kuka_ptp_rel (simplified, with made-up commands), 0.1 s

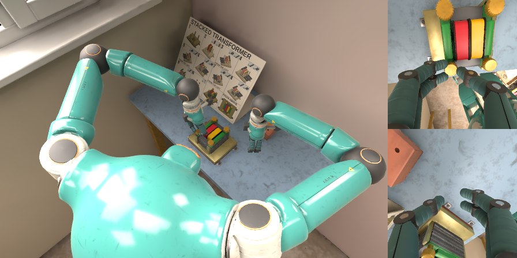R joints 75 60 -70 114 -97 85 50, 402 -178 76, -1 0 -100, -94 -34 1, 25, tips 0 -22 145, 12 21 147, -12 20 146. L joints 96 45 -85 115 -90 72 -33, 366 29 113, 3 -10 -99, -56 -83 7, 13, tips 0 15 145, 12 -15 146, -12 -14 145. Torso joints 485. Base. Camera -96 -184 916, 48 24 -84, 37 -93 -6

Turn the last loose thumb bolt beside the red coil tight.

R: PTP_REL {A1 -0.01, A2 0.03, A3 0.01, A4 0.05, A5 0.00, A6 -0.01, A7 0.02}
L: PTP_REL {A1 -0.27, A2 0.25, A3 0.23, A4 0.45, A5 -0.45, A6 -0.16, A7 -12.57}
L: GRIP(0.0)
